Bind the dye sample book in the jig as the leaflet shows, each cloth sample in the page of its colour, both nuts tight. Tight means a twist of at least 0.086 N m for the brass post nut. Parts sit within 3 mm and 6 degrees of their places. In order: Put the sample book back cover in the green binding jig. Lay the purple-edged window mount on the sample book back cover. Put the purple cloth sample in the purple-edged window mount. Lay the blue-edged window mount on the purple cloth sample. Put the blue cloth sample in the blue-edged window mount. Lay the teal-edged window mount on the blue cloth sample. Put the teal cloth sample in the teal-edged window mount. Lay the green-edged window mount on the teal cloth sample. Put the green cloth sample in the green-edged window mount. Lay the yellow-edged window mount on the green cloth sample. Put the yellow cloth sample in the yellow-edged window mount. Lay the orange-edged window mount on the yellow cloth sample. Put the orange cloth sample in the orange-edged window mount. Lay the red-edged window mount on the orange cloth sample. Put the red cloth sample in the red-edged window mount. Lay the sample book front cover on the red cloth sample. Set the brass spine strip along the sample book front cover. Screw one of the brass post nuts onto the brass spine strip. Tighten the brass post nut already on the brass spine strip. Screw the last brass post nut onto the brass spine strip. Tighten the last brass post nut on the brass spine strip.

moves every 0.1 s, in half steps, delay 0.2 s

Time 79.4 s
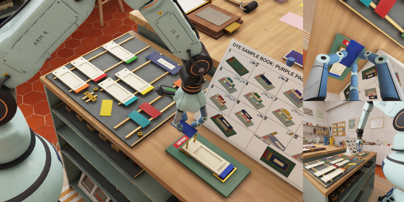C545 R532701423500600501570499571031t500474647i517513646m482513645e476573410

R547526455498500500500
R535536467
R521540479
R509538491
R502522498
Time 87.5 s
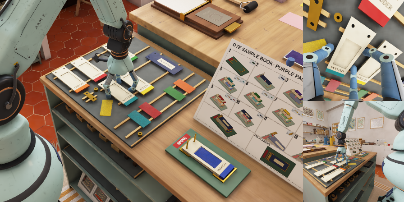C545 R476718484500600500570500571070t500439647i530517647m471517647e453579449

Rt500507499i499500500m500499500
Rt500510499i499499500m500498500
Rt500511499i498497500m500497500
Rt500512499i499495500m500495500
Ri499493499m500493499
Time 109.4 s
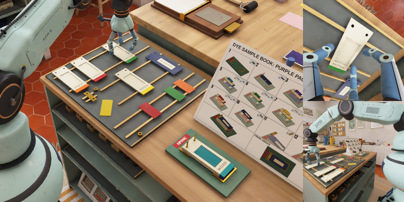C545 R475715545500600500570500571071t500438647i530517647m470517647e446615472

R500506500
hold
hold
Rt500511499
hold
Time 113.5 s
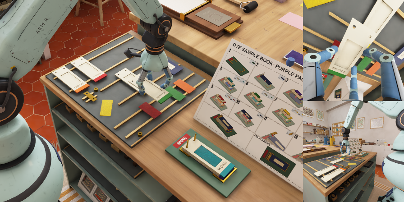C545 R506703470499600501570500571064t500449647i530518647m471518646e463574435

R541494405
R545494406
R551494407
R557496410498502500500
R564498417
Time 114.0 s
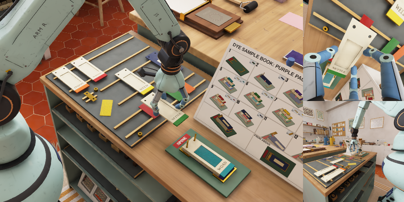C545 R517701444499600501570500571064t500449647i530518647m471518646e468570421

R569498424
R574500426
R576500429
R571504434
R564508441
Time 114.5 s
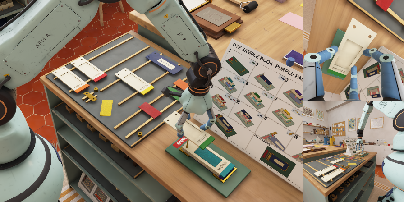C545 R536701422499600501571500571064t500449647i530518647m471518646e477574410

R547514457
R528516474
R514510488
hold
hold
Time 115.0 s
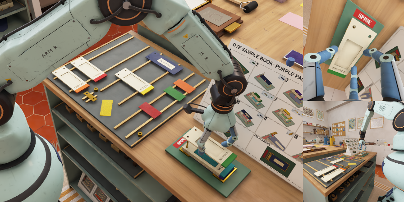C545 R549704409498600501571500570064t500449647i530518647m471518646e486582403

hold
hold
R500506500
R500512500
R500514500
R500510500
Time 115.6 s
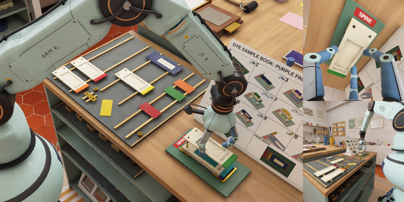C545 R549704409499600501571500570064t500449647i530518647m471518646e486582403

R500506500
hold
R502502500
R502502502
R498502502
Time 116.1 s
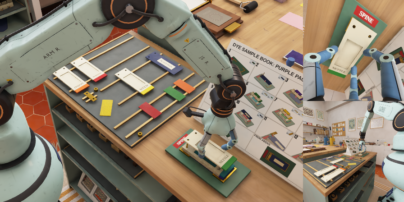C545 R549707409499600501571500570064t500449647i530518647m471518646e487584403

hold
R498500498
hold
hold
R502502500
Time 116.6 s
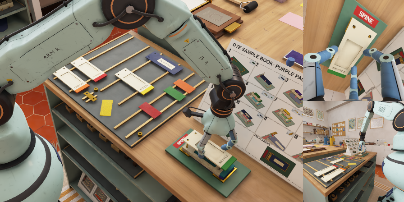C545 R549707409499600501571500570064t500449647i530518647m471518646e487584403

hold
hold
hold
R500508502500498500500
R500516502
R500518500500498500500
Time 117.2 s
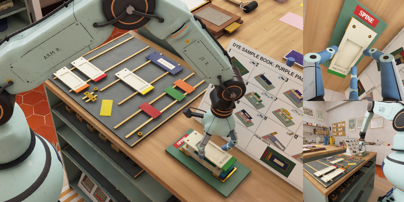C545 R549708409499600501571500570064t500449647i530518647m471518646e487584403

R500518500
R500520500
R500518500
R500512500
R500508500
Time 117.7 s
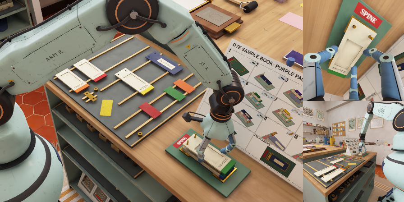C545 R549713410499600501570500572064t500449647i530518647m471518646e489587403

hold
hold
hold
Rt500486499i513507501m487507501
Rt500484499m487508502
Rt500480497i513508501m487508501
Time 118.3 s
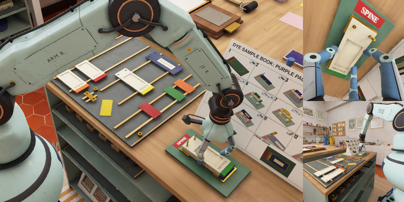C545 R549714410499600501570500571064t500449647i530518647m471518646e490589403

Rt500491499i511507499m488507499
Rt500497501
Rt500500502m495502499
Rt500498501i501501499
Rt500496500
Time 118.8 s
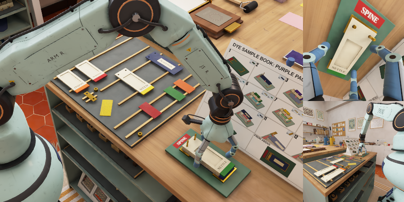C545 R549714410499600501570500571104t500429646i547527647m453528647e490589403

Rt500495500
Rt500495500
Rt500495499
hold
R500498500t500508500i495497500m505497500
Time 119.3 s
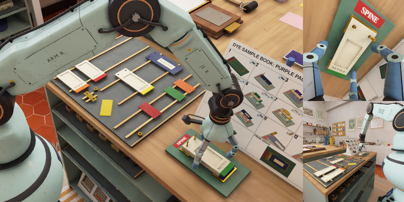C545 R549714410499600501570500571110t500423647i548528647m451528647e490589403

R500486500t500521500i490494500m510494500
R500470500t500520500i490494500m510494500
R498456502t500515499i490494500m510494500
R495450505t500510500i490494500m510494500
R481458517t500508500i490494500m510494500
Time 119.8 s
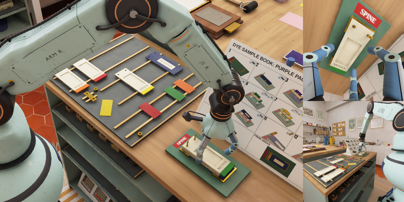C545 R549710410499600501570500571084t500441647i539523647m461523647e489586403

R467470533t500509500i496497500m504497500
R448482549t500512500i496497500m504497500
R436490563t500512500
R428496570t500512500i498499500
R426500570t500501500i496498499m504498499
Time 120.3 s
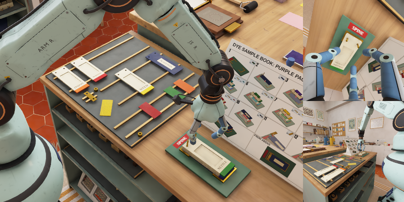C545 R540701418499600501570500571057t500457647i529517647m471517647e481577406

R429500568t500504499i492496498m508496498
R433500567t500502500i499499500m501500500
R444500564t500506499i497498499m503498499
R458502562500498500500t500500501i502501501m498501501
R474504565t500501501i504502501m497502501
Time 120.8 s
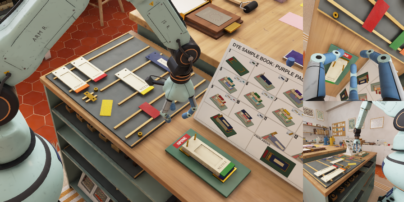C545 R521701437499600500570500571044t500466646i524514646m476514646e471570416

R487506569
R505506574
R518508578i501501500
R530510584
R537514589
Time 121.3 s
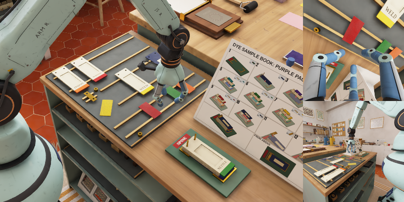C545 R517702456500600500569500572047t500468647i528515647m473516647e468573426

R537518587
R531524574m499500500
R521528548
R512528526
R506516511
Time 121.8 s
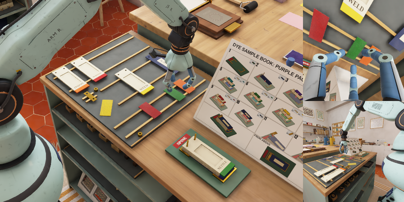C545 R526707478499600500569501572048t500468647i528516647m473516647e473587437

hold
hold
hold
R500510500
R498520500500502500500
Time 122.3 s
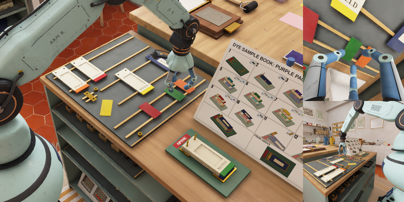C545 R527710481500600500569500572048t500468647i528516647m472516647e475592439

R498524500
R500522500
R500518500
R500512500
hold
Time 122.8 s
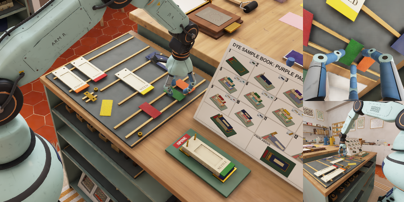C545 R527715481499600500570500571048t500468647i528516647m472516647e476595440

hold
Rt500506499i495497500m504498500
Ri491495500
Rt500506500i496498500m504498500
Rt500505500i495497500m505497500
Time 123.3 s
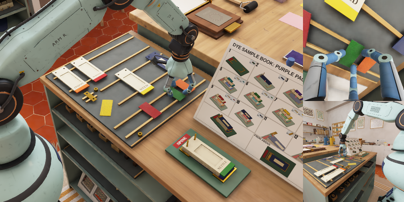C545 R527716481500600500570500571044t500470647i526515647m474515647e476595441

R500502498t500505500m505497500
Rt500502500m505497500
Rt500504498i495496497m504497497
Rt500507497i491493495m508494495
Rt500509497i490492495m509493495
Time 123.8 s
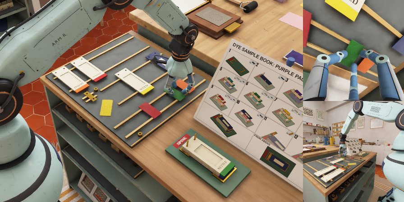C545 R527716481499600500570500571036t500474647i522514648m478514648e476595441

hold
hold
hold
R500500500
R500488500
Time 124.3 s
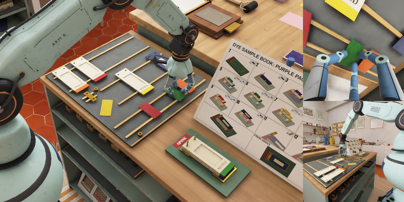C545 R527716480499600500570500571032t500474647i518514646m482514645e476595441

R498474498
R491464482
R481460465
R468464442
R457472427
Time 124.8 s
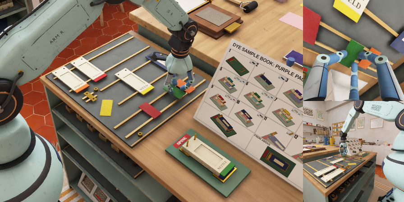C545 R526710478500600500570500571031t500473647i517513646m483513645e475591439

R454478420
R456480418
R465484424
R477488428
R495492430
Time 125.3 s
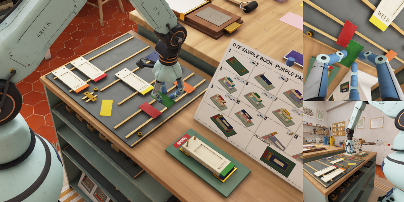C545 R514703457500600501570499571030t500473647i517513646m483513645e468574428

R510494435498500500500
R526494437
R542496438
R559498434
R567500433
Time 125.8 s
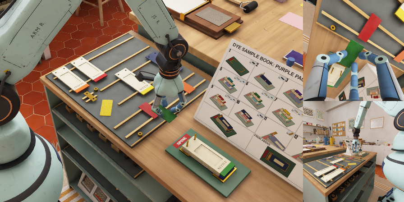C545 R516701439500600500570500571030t500473647i517513646m483513645e468568419

R574500430
R576502429
R574504430
R569506434
R557516444
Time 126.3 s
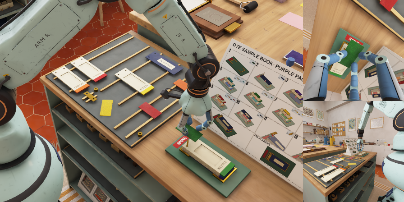C545 R535701420500600501570500571030t500473647i517513646m483513645e477573409

R543526458
R528532474
R514532488
R505520495
R502506498
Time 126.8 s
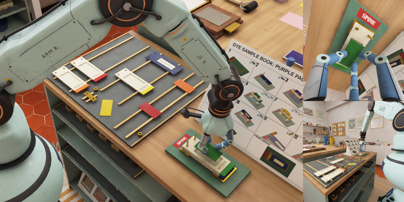C545 R548707408499600500570500571030t500473647i517513646m483513645e486582402

hold
hold
R501506504495500507500
R503512507490500513500
R503514505
R502510502
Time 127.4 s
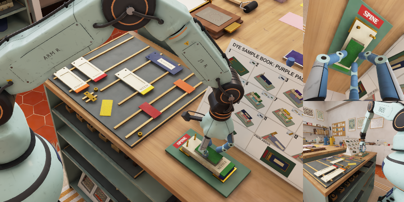C545 R548709408498600499570502571030t500473647i517513646m483513645e488585403

R500506500
hold
R500502500
hold
hold
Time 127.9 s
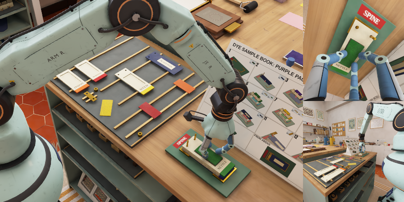C545 R549712408494600496570507571030t500473647i517513646m483513645e490589404

hold
Rt500495500i502501499m498501499
R500500500500500502500t500492501
hold
Rt500492501i504501500m496501500
Rt500492501i505501501m494502502
Rt500492501i506501502m494502502
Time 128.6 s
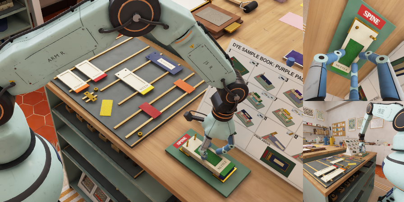C545 R548712408494600496570508571037t500467648i518513645m481513644e490589404

Rt500492501i506502502m494502502
Rt500492500i505502501m495502501
Rt500493500i504502500m494501501
Rt500494499i505501500m494501501
Rt500494499i505501500m494501501
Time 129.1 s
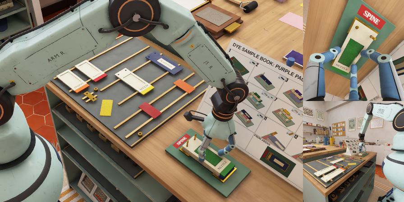C545 R549712408494600496570508571054t500454649i525515646m475515646e490589404

Rt500494499i503501500m494502501
R500500498t500490498i500501500m493503501
R500488498m493505502
R500474500m495505502
R495462505m502501500
